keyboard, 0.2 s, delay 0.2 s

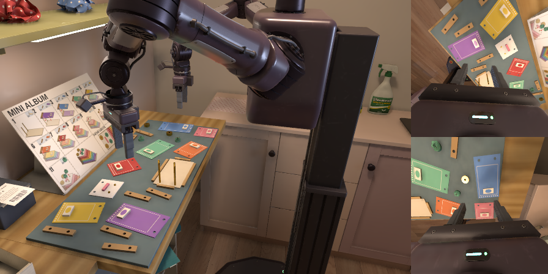R -88 469 1229, 0 100 -1, 19 1 98, 66. L -207 408 722, 0 100 0, -61 0 79, 54. Base. Camera 615, 1 46 89, 100 -2 0

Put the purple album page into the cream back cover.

R> d1 f29 w5 x11 L> a2 f30 s9 q23 x1
